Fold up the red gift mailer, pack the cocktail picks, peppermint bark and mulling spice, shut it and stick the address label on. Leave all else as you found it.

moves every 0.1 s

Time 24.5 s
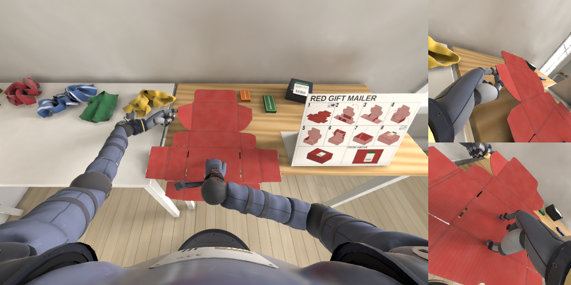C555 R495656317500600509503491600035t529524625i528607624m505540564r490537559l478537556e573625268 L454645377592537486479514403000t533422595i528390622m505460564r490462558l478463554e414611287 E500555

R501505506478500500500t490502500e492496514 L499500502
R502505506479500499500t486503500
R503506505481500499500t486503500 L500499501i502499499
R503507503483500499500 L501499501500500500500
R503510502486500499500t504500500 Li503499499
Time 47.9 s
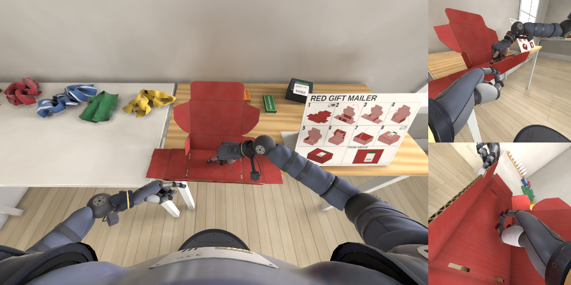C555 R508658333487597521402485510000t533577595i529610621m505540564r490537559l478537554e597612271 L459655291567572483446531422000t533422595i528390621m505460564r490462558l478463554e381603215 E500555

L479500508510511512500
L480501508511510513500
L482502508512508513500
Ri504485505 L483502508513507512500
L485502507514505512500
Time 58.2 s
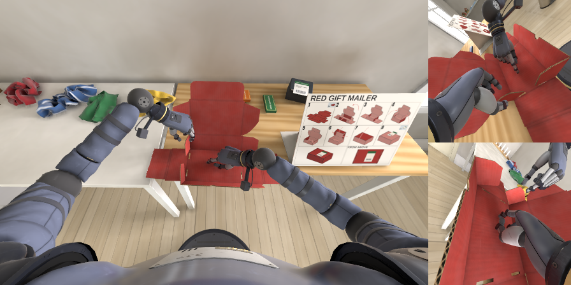C555 R508659328488598517411482543000t533577595i530610621m505540564r490537559l478537554e596618261 L469633344500600509400500503017t515476625i515431626m506457575r490460567l479461560e399603284 E500555

R500512491496510496500 L499518500
R500512491496510496500 L499519501
R500512492496509496500i501485504 L499517501
R500512494496505496500 L500512501
Ri500485504
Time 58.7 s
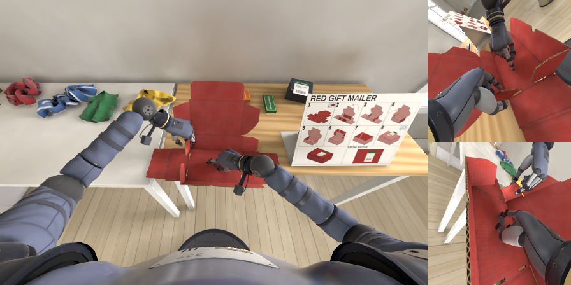C555 R507659325488598516420481556000t533577595i530610621m505540564r490537559l478537554e594622254 L470640344501600509400500503017t515476625i515431626m506457575r490460567l479461560e400605282 E500555

hold
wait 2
Ri500486504 Lt500494500i500505500
Ri499486504 Li500506500
Lt500494500i500506500
Lt500495500i500506500
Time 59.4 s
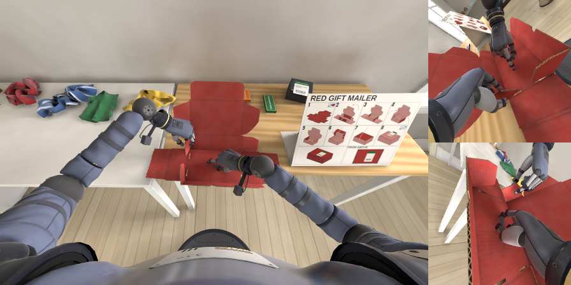C555 R507659325488598516419481556000t533577595i529610621m505540564r490537559l478537554e593622254 L470640344501600509400500503008t515470625i515437626m506457575r490460567l479461560e400605282 E500555

Lt500495500i500506500
Lt500495500i501506500
Lt500495500i501507500
Lt500495500i501506500
Lt500494499i501506499
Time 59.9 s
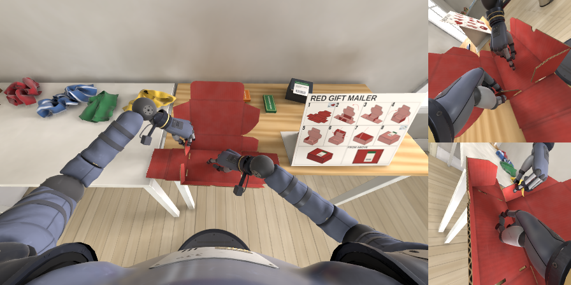C555 R507659325488598516419481556000t533577595i529610621m505540564r490537559l478537554e594622254 L470640344501600509400500503000t515462625i516446626m506457575r490460567l479461560e400605282 E500555

Lt500494500
Lt500492497i501510497m500500499r500500499l500500499
Lt502477490i504525489m500500497r500500497l500500498
Lt505465480i508537477l501500497
Lt506461477i509539474m500500497r500500497
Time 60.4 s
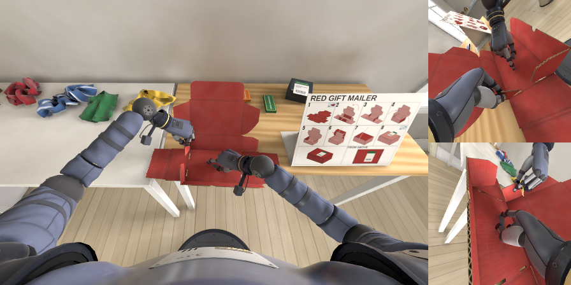C555 R507659325488598516419481556000t533577595i529610621m505540564r490537559l478537554e594622254 L470640344501600509400500503000t515460624i517449625m506456572r490460564l479461557e400605282 E500555

Lt506460476i509539474m500500497r500500497l501499497
Lm500500497r500500497
Lm500500497r500500497l500500498
Lm500500497r500500497l500500498
hold
R502511498497500495500i499486504 L499500500m500500497r500499497l500499498
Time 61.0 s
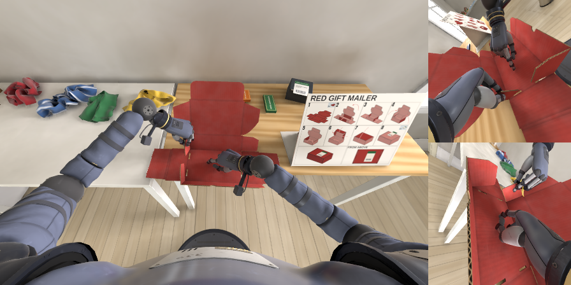C555 R507659325488598516419481556000t533577595i529610621m505540564r490537559l478537554e594622254 L470640344501600509400501503000t515460624i517449625m506456567r490460559l479460554e400605282 E500555

R501511496497503495500 L499501497502500501500
R500511495496506495500 L500501493503500501500t507461477m500500497l500499498
R500511494496508496500 L500503491504500500500
R500512494496508496500 L500503491504500500500m500499498r500499499l500499499
R500511494495508496500 L500504491504500500500
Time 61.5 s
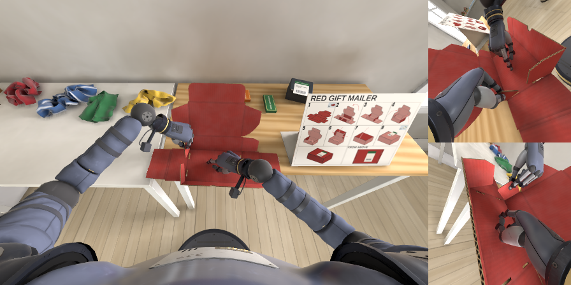C555 R506659323488598516426481564000t533577595i529610621m505540564r490537559l478537554e591625250 L470641341500599514400500502000t515460624i517449625m506456563r490459557l478459551e397607278 E500555

R500511494495508496500 L501505491504500500500
R500511495496508496500 L502505491504500500500r499498499
R500511495496508496500 L502506491504500500500
R500511494495508496500 L502507491503501500500
R500511495495508497500 L502507491503501500500
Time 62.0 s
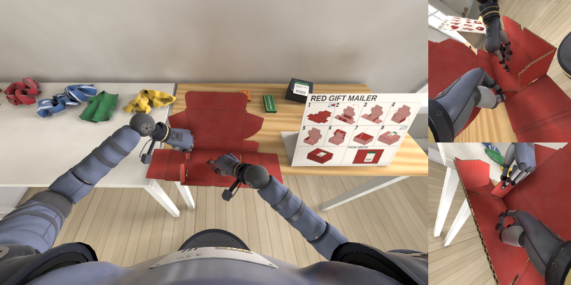C555 R505660321489598515436481575000t533577595i529610621m505540564r490537559l478537554e585628244 L470644337500597523400500502000t515460624i517449625m506455563r490457556l478458551e394608272 E500555

R500511495495508497500 L502508492503500500500
R500511496495506496500 L502508494502500500500
R501511497496504496500i498487504 L501509496
L501510498
L500513499
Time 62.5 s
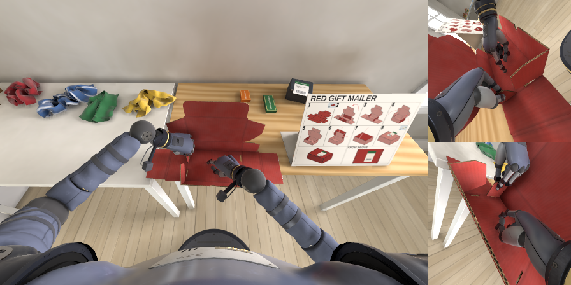C555 R504660320488598515443481580000t533577595i529610621m505540564r490537559l478537554e582630240 L471646336501596528400500502000t515460624i517449625m506455563r490457556l478458551e393609269 E500555

L500515499
L500515499
L500515499
Ri498485505
hold
R503509499
R507499499497500497500i498486504
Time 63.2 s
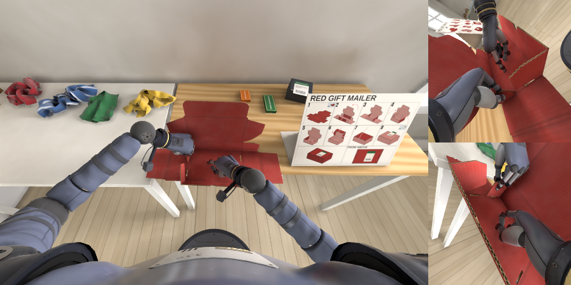C555 R504660321489598515443481580000t533577595i529611621m505540564r490537559l478537554e581630240 L471646336501596528400501502000t514460624i517449625m506455563r490457556l478458551e393609269 E500555

R511486500498500498500i498487504
R512474501500500500500i498487503
R509465503503500501500i500499500
R505462505504500502500i501507498
R502460507504499503500i502510497
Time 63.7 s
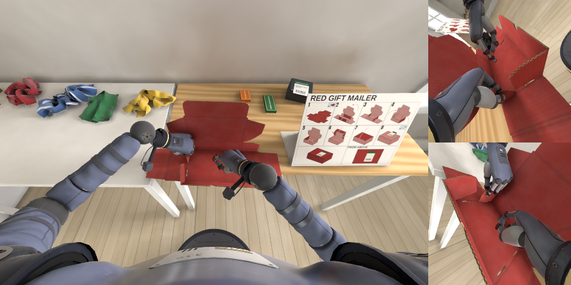C555 R509646320488598518444478580000t533577595i527600625m505540564r490537559l478537554e585628242 L471646336501596528400501502000t514460624i517449625m506455563r490457556l478458551e393609269 E500555

R501458510504499503500i501510497
R501458513504500503500i501506498
R498459516504500503500
R496462517504500503500
R491467520503500503500
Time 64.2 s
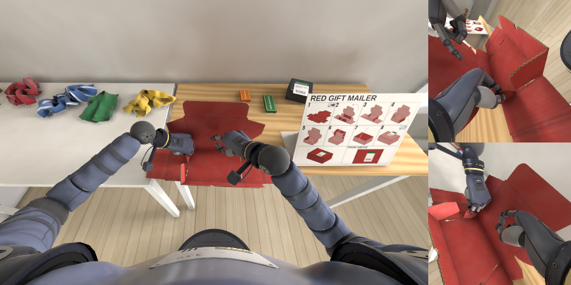C555 R508623327482595526445468577000t533577595i529610622m505540564r490537559l478537554e584627253 L471646336501596528400501502000t514460624i517449625m506455563r490457556l478458551e393609269 E500555

R488473523502500502500
R492485527
R498496529499500500500
R502501530498500499500
R502502530497500498500e492494520
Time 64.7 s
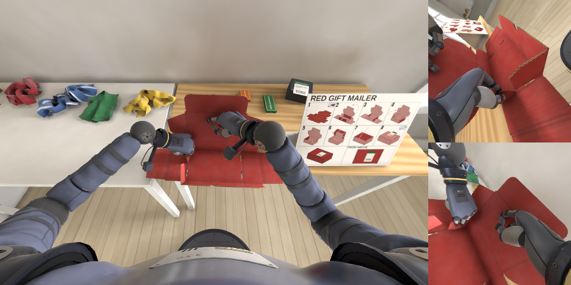C555 R505616340481595526445467577000t533577595i530609622m505540564r490537559l478537554e578624268 L471646336501596528400501502000t514460624i517449625m506455563r490457556l478458551e393609269 E500555

R501504528496501497500
R501506525495501497500i498502499
R501507521495500496500i498503499
R502507518495500496500i498504499
R501506511496501497500
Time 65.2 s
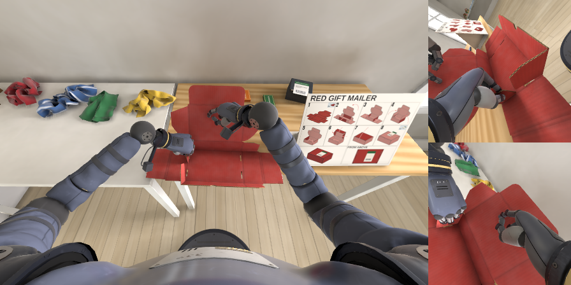C555 R506618350487597519443477579000t533577595i530609622m505540564r490537559l478537554e575620277 L471646336501596528400501502000t514460624i517449625m506455563r490457556l478458551e393609269 E500555

R500503506i498503499
Ri498503498
hold
R501502502i499500500
Rt500494507i498499501m500500501
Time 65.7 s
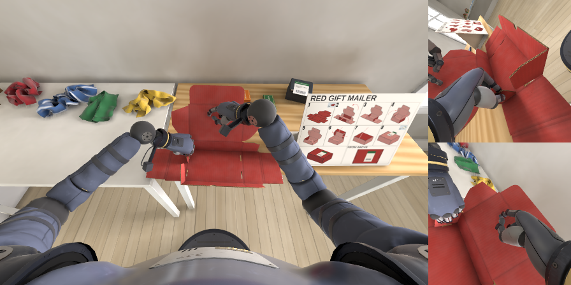C555 R506618351488598517443479580000t533577595i529611621m505540564r490537559l478537554e574620278 L471646336501596528400501502000t514460624i517449625m506455563r490457556l478458551e393609269 E500555

Rt497473524i495498502m500500503r500501501
Rt491443531i493496503m501501506r500500502l500500501
Rt487429521i490496502m501503508r500501505l501500502
Rt486440505m500503507r500501504l501501504
Rt490463497
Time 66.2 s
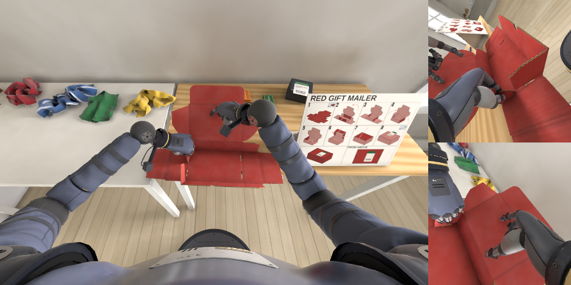C555 R506618351488598518443479579061t519499626i520607624m506543573r490539564l479538557e574620278 L471646336501596528400501502000t514460624i517449625m506455563r490457556l478458551e393609269 E500555

Ri496498500m500501502r500501501
Rt498493498i496498500r500501501 Li509538474
Ri495499500r500501501l500501501 Li509537474
Ri495499500r500501501 Lt507461477i509539474
Ri495499500r500501501
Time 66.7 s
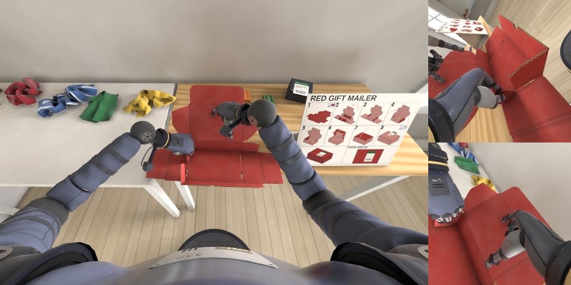C555 R506619351488598517443479580072t515488623i515605624m506544574r491540565l479539559e574620278 L471647336501596528400501502000t514460624i517449625m506455563r490457556l478458551e393609269 E500555

hold
Ri497500499
Ri498500499
Ri499501499
Ri500499500
Ri500498501
Ri501496501
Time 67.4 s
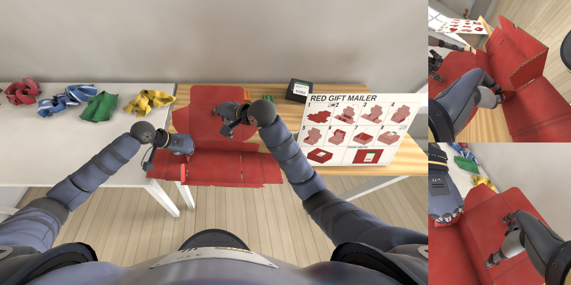C555 R506618351488598518443479580072t515487623i513604623m506544574r491540566l479539559e574620278 L471647336501596528400501502000t514459624i517449625m506455563r490457556l478458551e393609269 E500555

Ri501495502
Ri501494502
Ri501495502
Ri501495501
hold
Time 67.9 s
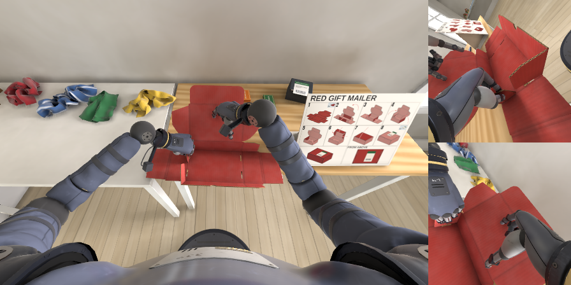C555 R506618351488598518443479580068t515487623i516596626m506544574r491540566l479539559e574620278 L471647336501596528400501502000t514459624i517449625m506455563r490457556l478458551e393609269 E500555

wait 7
Ri499499500
hold
hold
hold
Ri500499501
hold
hold
hold
Ri500501499
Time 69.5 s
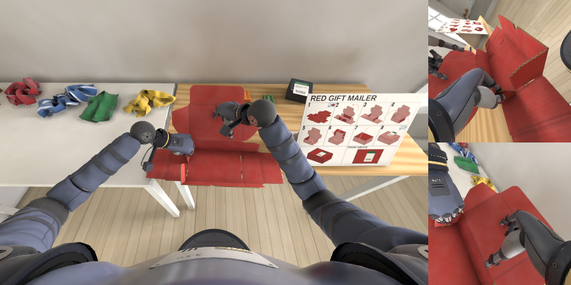C555 R506618351488598518443479580067t515487623i516594627m506544574r491540566l479539559e574620278 L471647336501596528400501502000t514459624i517449625m506455563r490457556l478458551e393609269 E500555

Ri500502499
Ri500503499
Ri499503499
hold
hold
hold
hold
Ri500502500
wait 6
Ri500503499
hold
hold
Ri499503499
hold
hold
hold
Ri500502500
Ri500501500
hold
Ri500501500
hold
Ri499501500
hold
hold
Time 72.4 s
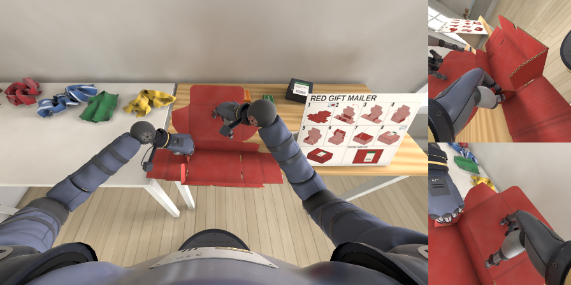C555 R506619351488598517443479580067t515487623i515595626m506544574r491540566l479539559e574620278 L471647336501596528400501502000t514459624i517449625m506455563r490457556l478458551e393609269 E500555

hold
hold
hold
Ri500502499
hold
Ri500503499
Ri500502500
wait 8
Ri499502499
R500502500501499502500
R501502492503499506500
R503502483504498510500
R505503476505496512500i500501500
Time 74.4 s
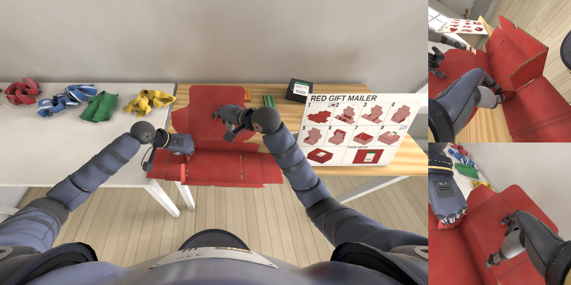C555 R506619347480596521444471578068t515487623i515597625m506544574r491540566l479539559e577623272 L471647336501596528400501502000t514459624i517449625m506455563r490457556l478458551e393609269 E500555

R508505470504495512500i500500501
R511506465501494510500
R514508461499493507500i500505499
R519513459498492506500i500507498 L500514499499501501500
R521517456497492505500 L500514499500501501500
